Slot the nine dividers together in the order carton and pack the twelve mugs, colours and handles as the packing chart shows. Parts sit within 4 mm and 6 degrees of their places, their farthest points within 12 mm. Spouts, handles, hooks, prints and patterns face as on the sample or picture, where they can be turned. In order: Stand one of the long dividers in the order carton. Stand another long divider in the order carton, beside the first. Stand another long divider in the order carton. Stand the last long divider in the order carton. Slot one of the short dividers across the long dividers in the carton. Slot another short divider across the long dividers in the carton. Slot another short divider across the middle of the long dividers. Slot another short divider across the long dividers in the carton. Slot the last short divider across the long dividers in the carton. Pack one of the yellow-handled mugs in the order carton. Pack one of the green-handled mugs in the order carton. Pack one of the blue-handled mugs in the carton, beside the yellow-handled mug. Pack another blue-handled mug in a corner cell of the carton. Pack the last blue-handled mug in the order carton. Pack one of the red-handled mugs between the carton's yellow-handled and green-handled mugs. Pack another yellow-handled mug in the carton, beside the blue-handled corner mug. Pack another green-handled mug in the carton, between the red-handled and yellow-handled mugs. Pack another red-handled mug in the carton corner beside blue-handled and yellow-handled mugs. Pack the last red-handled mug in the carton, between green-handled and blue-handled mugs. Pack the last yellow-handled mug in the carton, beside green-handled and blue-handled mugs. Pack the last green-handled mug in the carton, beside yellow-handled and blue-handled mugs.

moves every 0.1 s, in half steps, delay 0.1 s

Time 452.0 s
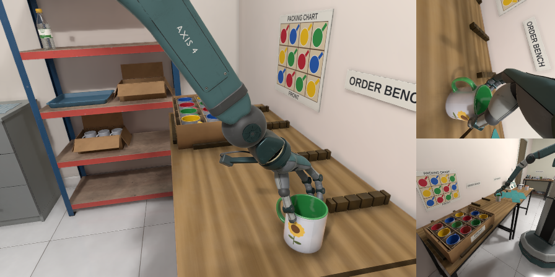C525 R547591355528591470574500567075t515501625i521590625m504592625e460473335

Rt502541495i499473498m500486499
Rt502541494i499472497m501485498
Rt502541494
hold
hold
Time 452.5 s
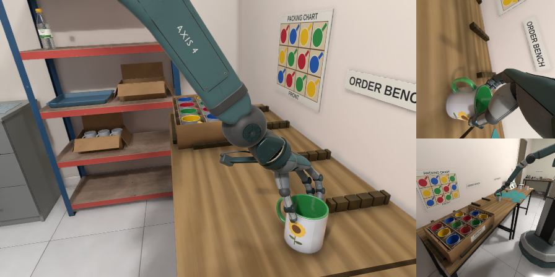C525 R547591355528591470574500567073t515503625i521589625m504591625e460473335

R500492500
R500480500
R500454500
R500428500
R500406500
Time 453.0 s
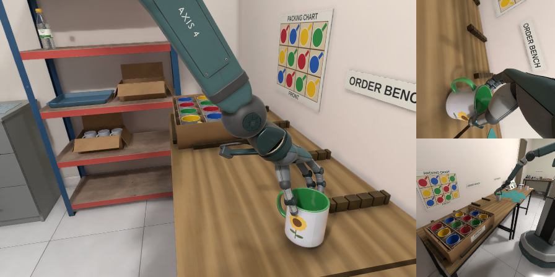C525 R547585355528591470574500567073t515503625i522589625m504591625e461467335

R500400500
R500408500
R500426500500502503500
R495452504504504505500
R490476510507506508500
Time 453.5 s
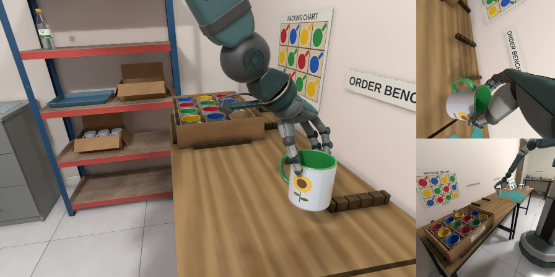C525 R546562355526592471575500566073t515503625i522589625m504591625e463441336

R483490517510512513500
R475494524514518518500
R470494527516522522500
R469496529516524522500
R469496529516524522500
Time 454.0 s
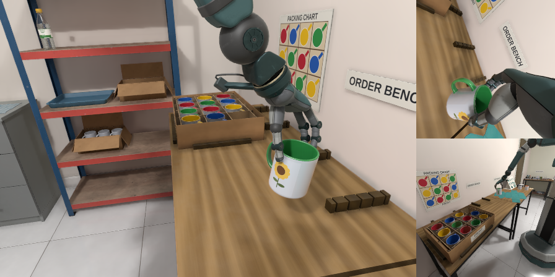C525 R539561362506598480585506553073t515503625i522589625m504591625e462437339

R469496529513526522500
R470496527513526522500
R468496526512526521500
R467496525510526520500
R467498525509528522500
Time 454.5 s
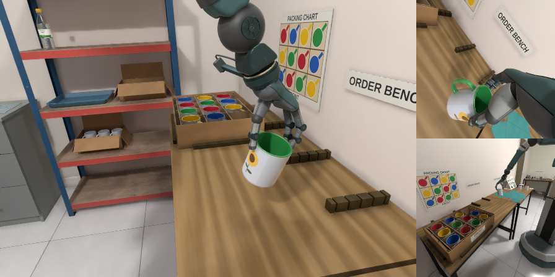C525 R529560369482598493593519532073t515503625i522589625m504591625e461434342

R467498525509528522500
R465498524507528520500
R463498523505528521500
R465496524505528521500
R466496522503528520500
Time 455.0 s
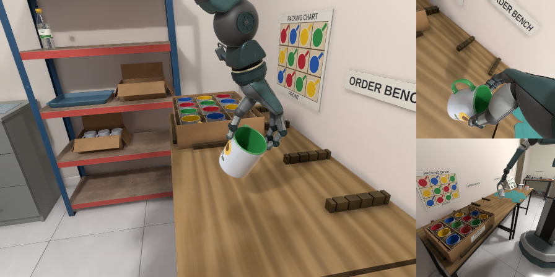C525 R520560375465593505593535511073t515503625i522589625m504591625e459434345

R466498519501528518500
R467498518501528516500
R471498516499524514500
R480498510499516512500
R488498506
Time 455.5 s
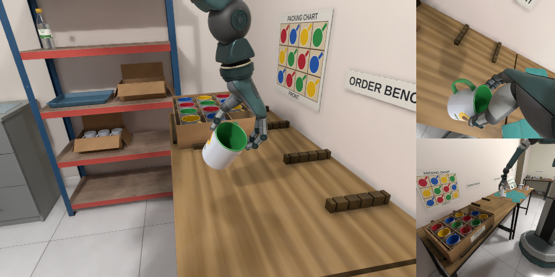C525 R511560380453587516587549489073t515503625i522589625m504591625e458433348

R495498504500502503500
R499498502
hold
Rt504541494m500485499
hold
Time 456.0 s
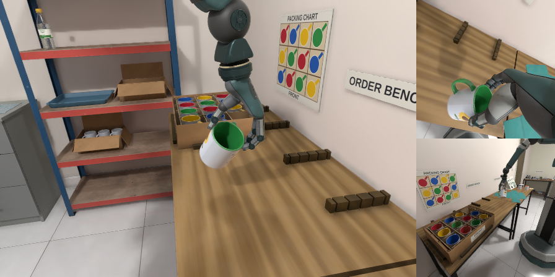C525 R510560380452586517585550487073t515503625i522589625m504591625e458433349

B504500499
B511500497
B518500494
B525500492
B533500489
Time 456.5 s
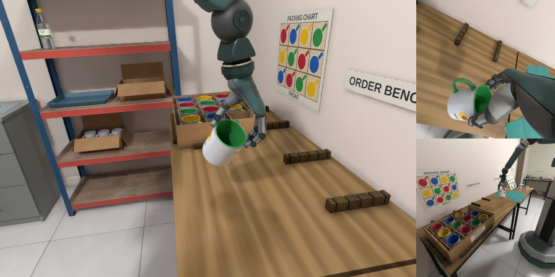C525 R513560386452586518585550486073t516503625i521589625m504591625e460433355

B540499487
B546499485
B551499486
Rt502541494 B556499485
B561499483
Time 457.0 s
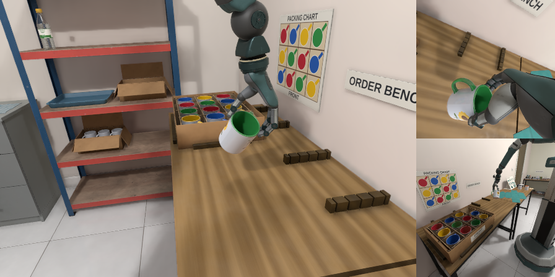C525 R525560403453586520584550481073t516503625i521589625m504591625e471433375

B564499482
B567499481
B569499480
R500498500 B571498479
B571498479
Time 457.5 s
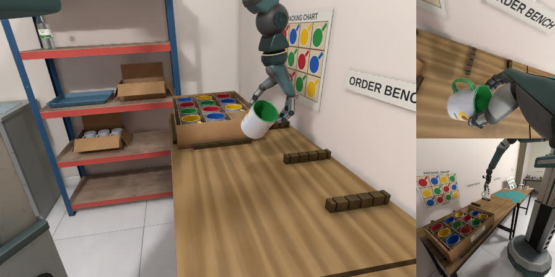C525 R544560426455586524583550475073t516503625i521589625m504591625e488433403

Rt501541494 B570499481
B569499482
B568499480
B565499480
B561499482
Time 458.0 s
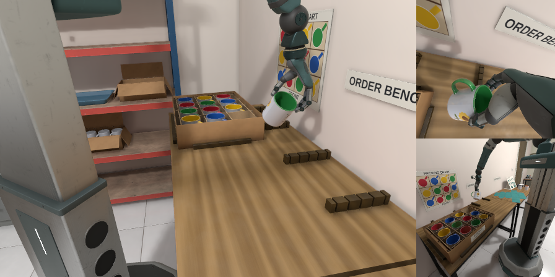C525 R563560448457586527581550469073t515503625i521589625m504591625e503433425

B557499483
B552499485
B546499487
B540499489
B534499491
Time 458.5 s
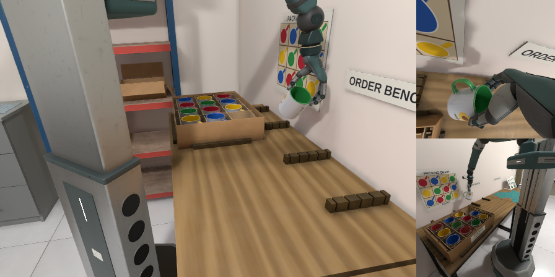C525 R580560464458586529579550464073t515503625i521589625m504591625e520433445

B527499494
B520500496
B512500498
hold
hold
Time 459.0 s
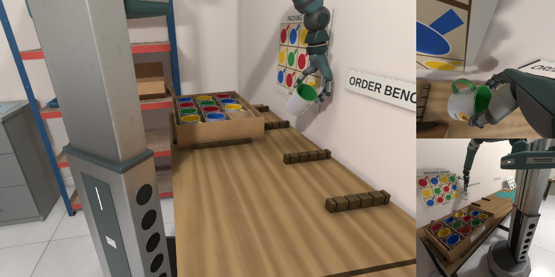C525 R587560471459586530578550463073t515503625i521589625m504591625e527433455

hold
hold
hold
R498498503502502501500
R494498505502506504500
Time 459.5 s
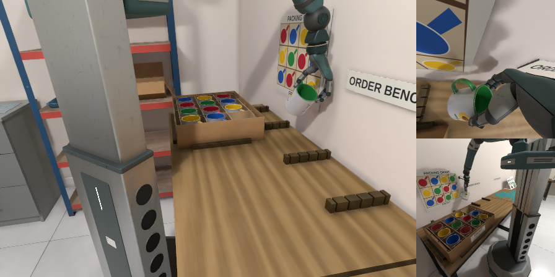C525 R587560470459586530578550463073t515503625i521589625m504591625e527433455

R484498515501514508500
R477500525503522512500
R470500530501528516500
R465500531500532517500
R462500531499532519500
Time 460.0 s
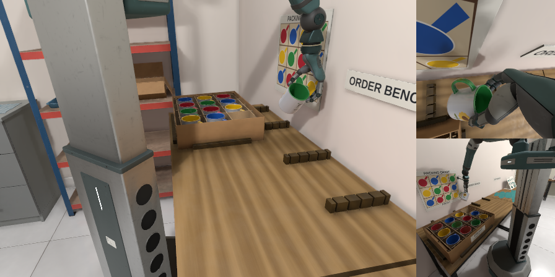C525 R580560477457581540561559447073t515503625i521589625m504591625e527433459

R463500530497532518500
R463500530495532516500
R464498528494532518500
R463498527493530517500
R462500524491530516500
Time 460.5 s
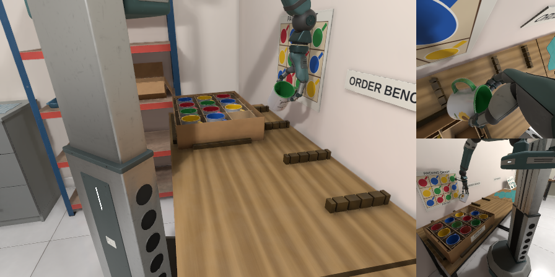C525 R569561485458577549532563429073t515503625i521590625m504591625e525432465

R462500524489530514500
R461500523488530516500
R461498523486528515500
R462498521485528514500
R460498520485528514500
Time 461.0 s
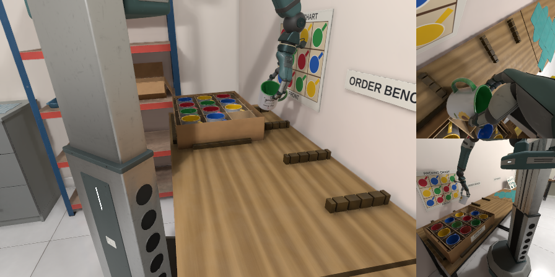C525 R559561493462578550502555417073t515503625i521590625m504591625e523432472

R461498519483526513500
R461498519482526511500
R461498519479526512500
R460498517479524512500
R461498516478524509500
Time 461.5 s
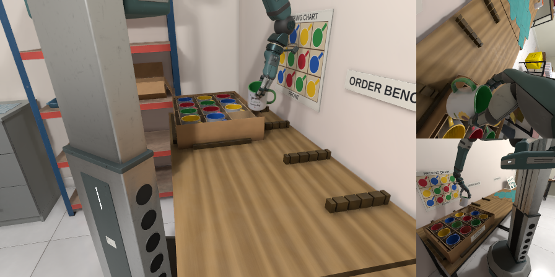C525 R547561498466583544476537410073t515503625i521589625m504591625e521434479

R461498516477524508500
R461496516475522507500
R461498516474522505500
R462498514474520505500
R463498513474518505500
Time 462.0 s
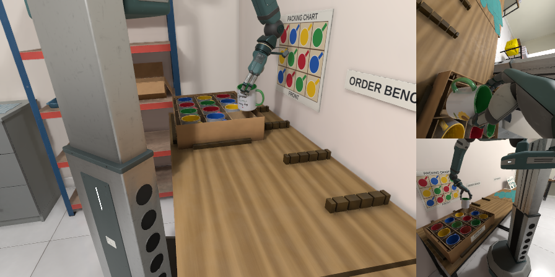C525 R537561502469591529455513412073t515503625i521589625m504591625e517437487

R470498510478516503500
R479498505484510501500
R490498503492504501500
R497498500
hold
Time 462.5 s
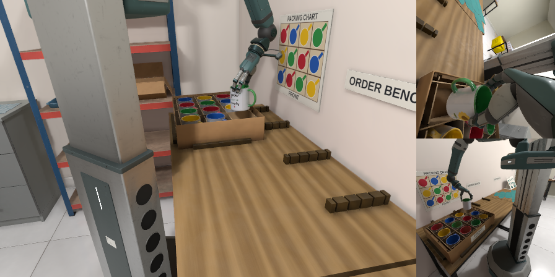C525 R532561503470594519448501415073t515503625i521589625m504591625e515439491

R500498497500500500500
hold
R500500500
R502510501
R500524500500498503500
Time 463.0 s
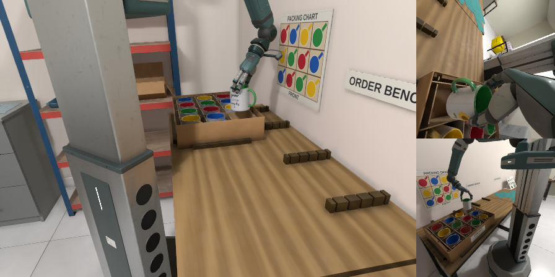C525 R532562503470594519448501415073t515503625i521589625m504591625e515440491

R500530500
R500532500
R500544500
R500562500
R500570500
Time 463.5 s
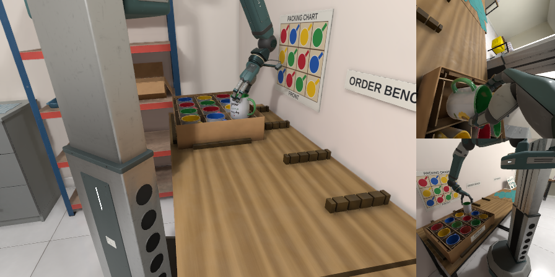C525 R532575504469593519449500414073t515503625i521589625m504591625e515453491

R500570500
R500558500
R498544499
R500528500
R500518500
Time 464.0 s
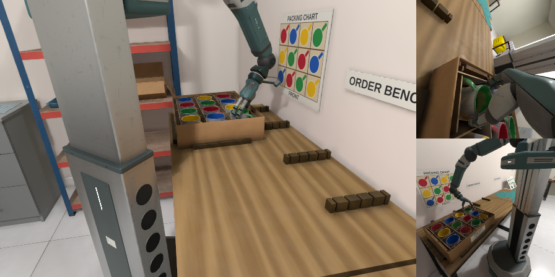C525 R531589504468593519449500414073t515503625i521589625m504591625e513470490

hold
hold
hold
R500500500t502531497i499479499m501489499
Rt500511500i500493500m500496500
R500500500t500499500i500501500m500501500
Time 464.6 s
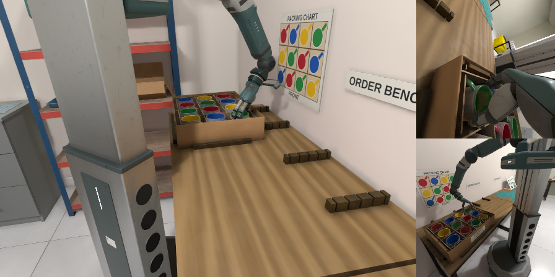C525 R531590503469593519449500414074t515502625i521589625m504591625e513471490

Rt500497500i500503500m500503500
Rt500497500i500505500m500505500
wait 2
Ri500503500
Rm500501500
Rt500499500
hold
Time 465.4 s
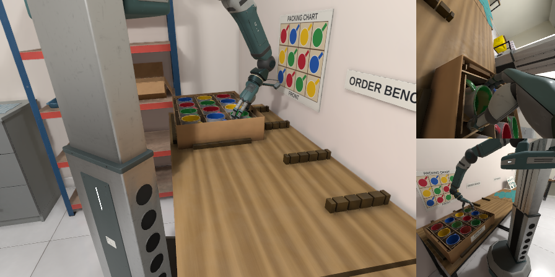C525 R531591503469593519448500414084t515498625i522597625m504597625e513471490

hold
R500484500
R500466500t501494499i499505500m500506500
R498446499t501491499i499507500m500509500
R495432496i500507499
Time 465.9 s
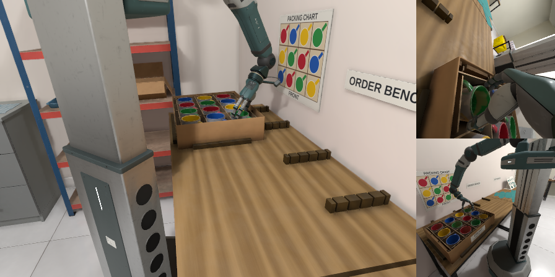C525 R531586503469593519448500414092t515494624i521601626m504600625e515462491

R484432491t500496499
R473438483
R462432474
R454424471
R454424471
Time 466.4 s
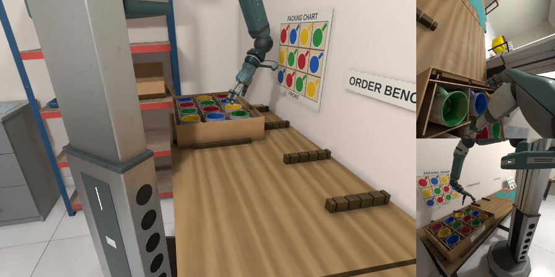C525 R526569500469593519448501414096t515488623i521606624m504606625e515442491

R457434473
R471456481
R486476492
hold
R500498500
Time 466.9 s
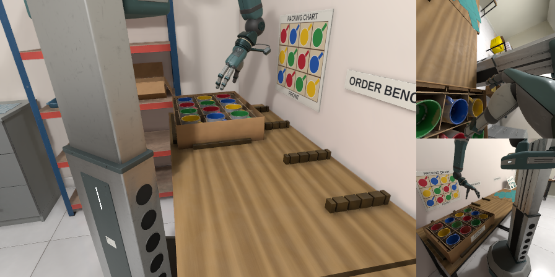C525 R517554494469593519448501414096t515488623i521606624m504606625e513424489

hold
hold
hold
hold
hold
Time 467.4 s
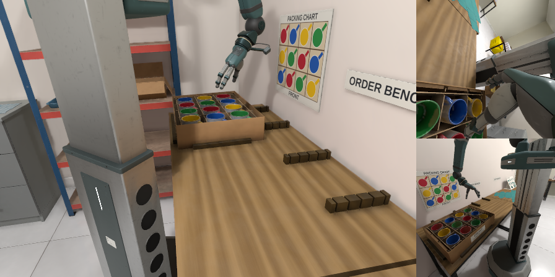C525 R517554494469593519448500414096t515488623i521606624m504606625e513424489

hold
hold
hold
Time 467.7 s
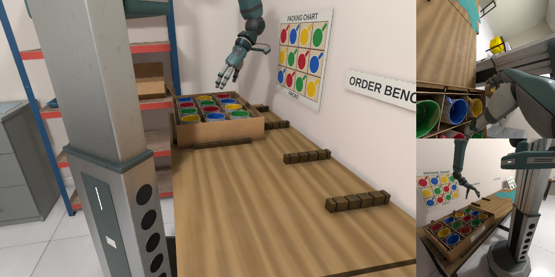C525 R517554494469593519448500414096t515488623i521606624m504606625e513424489

hold
hold
hold
hold
hold
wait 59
done
